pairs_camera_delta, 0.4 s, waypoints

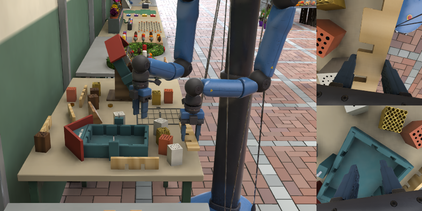R -79 35 1691, -3 93 36, 68 28 -67, 42. L 134 134 1626, -4 93 37, 99 0 10, 49. Base. Camera 797, 2 -93 -36

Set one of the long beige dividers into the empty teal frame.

R: position x=+7 y=-19 z=-19 rotation rx=-4.6 ry=+0.6 rz=-3.2 | L: position x=-68 y=-64 z=-57 rotation rx=+2.4 ry=+12.9 rz=+23.8 grip=-10 | base forward=+0 left=+0 turn_left=+0.0
